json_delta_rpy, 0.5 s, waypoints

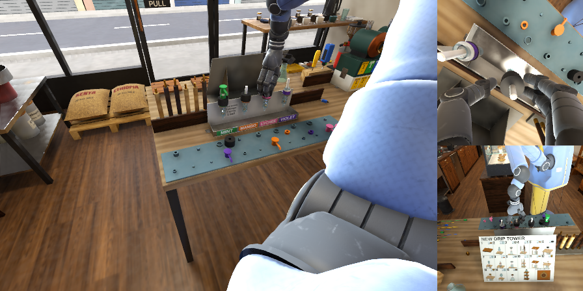R 561 -829 966, 0 3 -100, -12 99 3, 52, tips 0 -38 176, 15 36 178, -15 37 178. Base. Camera 113 -68 1373, 54 -52 -66, -70 -71 0

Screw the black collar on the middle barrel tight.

{"arm": {"position": {"x": 2.6, "y": 2.7, "z": 0.0}, "rotation": {"roll": -0.4, "pitch": 0.1, "yaw": 62.4}, "thumb": {"thumb_x": 0.0, "thumb_y": -0.9, "thumb_z": 0.0}, "index": {"index_x": 0.0, "index_y": 0.1, "index_z": -0.1}, "middle": {"middle_x": 0.0, "middle_y": 0.1, "middle_z": -0.1}}}
